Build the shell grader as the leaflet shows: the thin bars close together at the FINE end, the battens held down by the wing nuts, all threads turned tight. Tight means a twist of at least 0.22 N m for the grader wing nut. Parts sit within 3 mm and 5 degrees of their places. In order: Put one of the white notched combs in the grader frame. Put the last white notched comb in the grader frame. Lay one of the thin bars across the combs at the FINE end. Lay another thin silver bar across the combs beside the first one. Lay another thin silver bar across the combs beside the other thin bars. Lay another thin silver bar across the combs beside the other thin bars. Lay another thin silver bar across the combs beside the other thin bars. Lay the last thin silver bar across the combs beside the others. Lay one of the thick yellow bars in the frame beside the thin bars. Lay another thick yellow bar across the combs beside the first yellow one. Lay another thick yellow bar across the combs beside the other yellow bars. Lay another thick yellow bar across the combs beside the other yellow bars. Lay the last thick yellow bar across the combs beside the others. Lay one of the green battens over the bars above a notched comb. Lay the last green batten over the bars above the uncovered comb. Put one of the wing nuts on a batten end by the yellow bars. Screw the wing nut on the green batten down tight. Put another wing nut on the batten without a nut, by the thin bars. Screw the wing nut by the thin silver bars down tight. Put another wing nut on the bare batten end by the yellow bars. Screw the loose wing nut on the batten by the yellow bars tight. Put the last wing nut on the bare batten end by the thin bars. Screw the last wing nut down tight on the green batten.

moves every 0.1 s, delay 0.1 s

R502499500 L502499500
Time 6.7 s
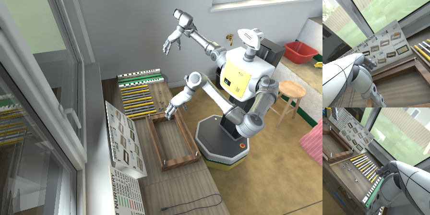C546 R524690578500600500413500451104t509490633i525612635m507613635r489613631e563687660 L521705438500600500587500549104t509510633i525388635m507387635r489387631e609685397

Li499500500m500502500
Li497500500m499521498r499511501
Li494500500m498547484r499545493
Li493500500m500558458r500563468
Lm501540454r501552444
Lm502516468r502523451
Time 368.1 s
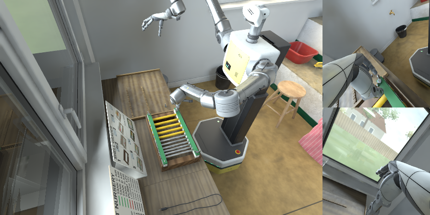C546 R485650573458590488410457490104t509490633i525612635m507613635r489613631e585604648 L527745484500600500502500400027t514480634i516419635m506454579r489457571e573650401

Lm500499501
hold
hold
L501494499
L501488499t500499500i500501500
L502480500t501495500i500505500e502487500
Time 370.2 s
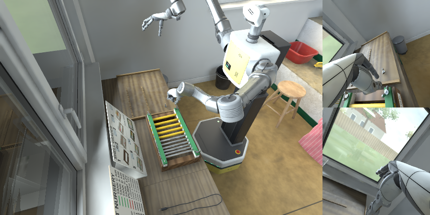C546 R485650573458590488410457490104t509490633i525612635m507613635r489613631e585604648 L523737489500600500561500420004t516464634i517435635m507453580r489457571e577655396

hold
hold
L501500500
Le502515496
Le508532493
Re498498497 Le510540493
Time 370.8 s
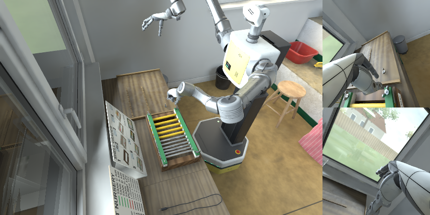C546 R485650573458590488410457490104t509490633i525612635m507613635r489613631e584603648 L523737489500600500560500420005t516465634i517434635m507453580r489457571e578661395

Le510544496
Le511547498
Le511546501
Le510546505
Le511550509
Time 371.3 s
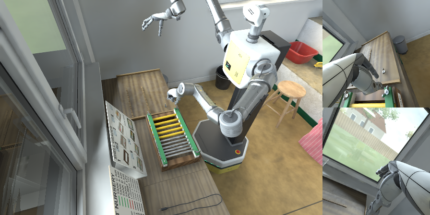C546 R485650573458590488410457490104t509490633i525612635m507613635r489613631e584604648 L523737489500600500560500420005t516465634i517434635m507453580r489457571e584685394

Le509541510
hold
hold
L501499499
hold
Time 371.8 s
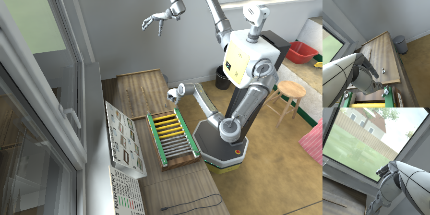C546 R485650573458590488410457490104t509490633i525612635m507613635r489613631e584603648 L523738489500600500560500420005t516465634i517434635m507453580r489457571e587695396

hold
L501499500500498500500
L500500501500496500500
L499501502500492500500
L499502503501488500500
L498502504500485501500
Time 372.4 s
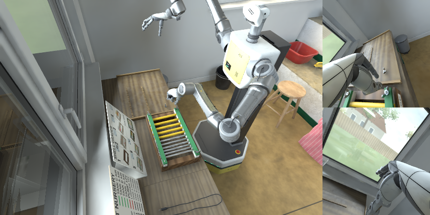C546 R485650573458590488410457490104t509490633i525612635m507613635r489613631e584603648 L522738490500600500565500424005t516465634i517434635m507453580r489457571e587697397

L498502505500483501500
L498503505500482500500
L497504505500482500500
L497503505500481501500
L497503505499481501500
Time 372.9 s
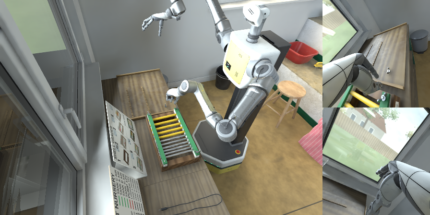C546 R485650573458590488410457490104t509490633i525612635m507613635r489613631e584603648 L520740493500600501587500451005t516465634i517434635m507453580r489457571e586707405

L497503505499482500500
L497503505500482500500
L497503505500482500500
L497503505499482500500
L497503505499482501500
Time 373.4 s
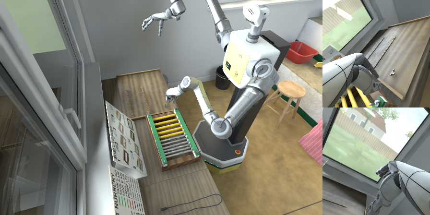C546 R485650573458590488410457490104t509490633i525612635m507613635r489613631e584603648 L518742495500600501599500483005t516465634i517434635m507453580r489457571e583715416

L498504505499482501500
L497505505499482500500
L496507507499482500500
L493513509500484500500e491508524
L491520512500488500500
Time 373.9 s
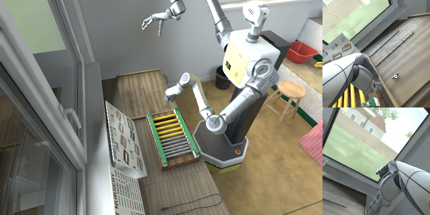C546 R485650573458590488410457490104t509490633i525612635m507613635r489613631e584604647 L516745499500600500599500516005t516465634i517434635m507453580r489457571e580721428

L489523513499493500500
L490525514499497501500
L492521511500499501500
L495515508
L498508504
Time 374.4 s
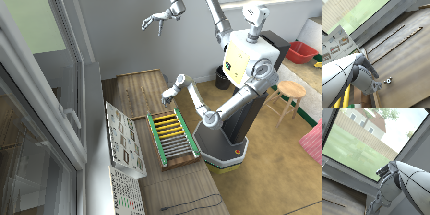C546 R485650573458590488410457490104t509490633i525612635m507613635r489613631e584604647 L510757506500600499597500526005t516465634i517434635m507453580r489457571e578724437

L500503501
hold
hold
L502504499
L502509499
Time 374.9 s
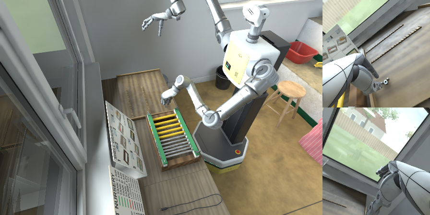C546 R485650573458590488410457490104t509490633i525612635m507613635r489613631e584604647 L510759507500600500597500525005t516465634i517434635m507453580r489457571e579725437

L502511499
L501511500
L501510500e501500500
L501508500
L501504499
